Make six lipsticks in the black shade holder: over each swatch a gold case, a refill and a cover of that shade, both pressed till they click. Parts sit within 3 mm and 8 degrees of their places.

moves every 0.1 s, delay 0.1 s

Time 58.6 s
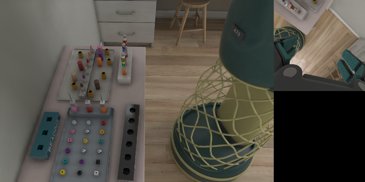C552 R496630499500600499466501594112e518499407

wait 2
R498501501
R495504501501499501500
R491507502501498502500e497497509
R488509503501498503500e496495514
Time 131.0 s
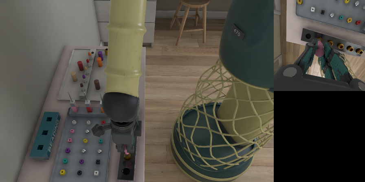C552 R492663324500600500508500600019e509514400

hold
hold
hold
R500500500
hold
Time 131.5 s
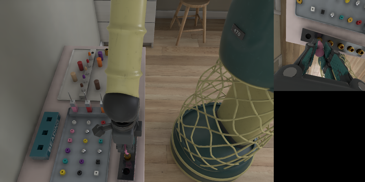C552 R492663324500600500508500600019e509514400

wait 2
R500504500
R500509500
R500514500
R500516500
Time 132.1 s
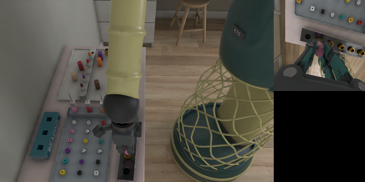C552 R492666324500600500508500600019e508517398

R500516500
R500516500
R500514500
R500511500e498508496
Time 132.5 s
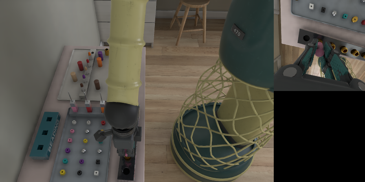C552 R492673324500600500508500600019e508521395

R500508501e498506498
R500506501e499504498
R501505500e499503498
R501504500e499503498
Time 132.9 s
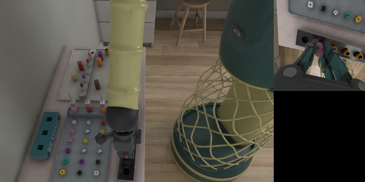C552 R492677324500600500508500600019e507523394

Re500502498
R500503500500500500500
hold
hold
R500502500
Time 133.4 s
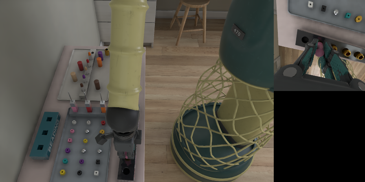C552 R492677324500600500508500600019e507523394

R500501500500500500514
R500500500
hold
R501499500
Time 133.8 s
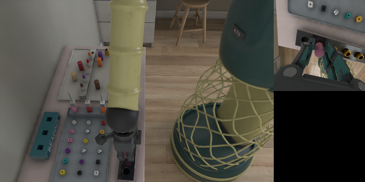C552 R492677324500600500508500600034e507523394

R501498500
R500492500
R500485501
R499477504500499500500e500486514
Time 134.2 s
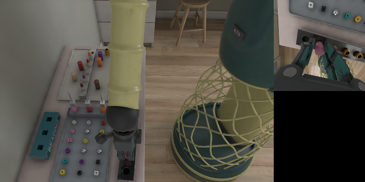C552 R492674324500600500508500600034e508520395

R498474510e499482520
R494480525500497500500e496481526
R491489540500495500500e492483531
R489495549500495499500e489486534
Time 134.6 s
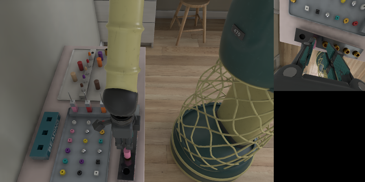C552 R490665334499600500503500600034e507512406

R489499552501495499500e489488535
R489500553501495500500e489489535
R489500553500495500500e490490536
R488500553500495500500e491491536
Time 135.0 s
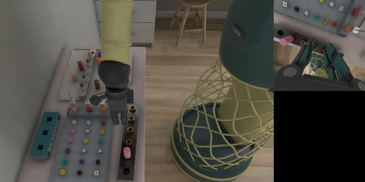C552 R485665357500600499496501600034e502507421

R489500553501495500500e492493537
R489499552501495500500
R489500552501495500500
R489500552501495500500
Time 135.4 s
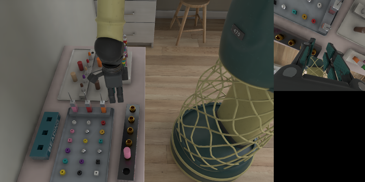C552 R480665380500600500488500599034e499504438

R489500552501495500500e493497543
R488500552500495500500e493498546
R488500553500495500500e496498544
R489499553501495500500e499498544
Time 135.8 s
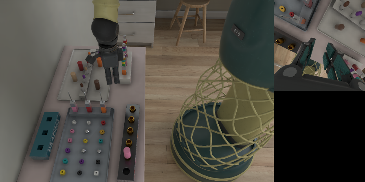C552 R475665404500600499480501598034e497502458

R490499552501495500500e500500545
R489500552501495500500e501501546
R488500552501495500500
R489500552501495500500
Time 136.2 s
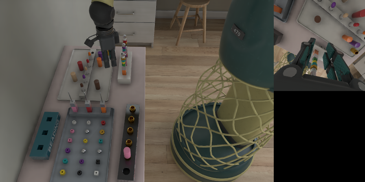C552 R470665427500600499473501596034e497503479

R489500552501495500500e506505550
R489500552501494500500
R489503552500495500500
R489510549500495500500e506512541
